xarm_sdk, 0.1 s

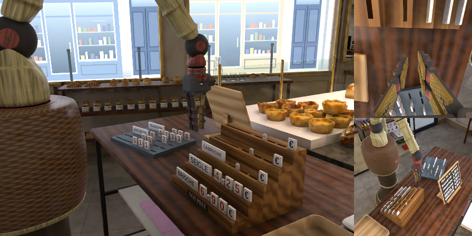R 564 -192 168, 0 -1 -100, -100 4 0, 21. Base. Camera -115 -1021 473, 56 79 -25, 81 -58 -2
arm.set_servo_cartesian([564.4, -191.8, 167.7, 179.9, -0.4, -92.5])
arm.set_gripper_position(135)
base.move(0.0, 0.0, 0.0)

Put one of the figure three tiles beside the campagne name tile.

arm.set_servo_cartesian([582.8, -140.8, 151.0, 180.1, 0.1, -90.0])
base.move(0.2, -0.1, 0.0)
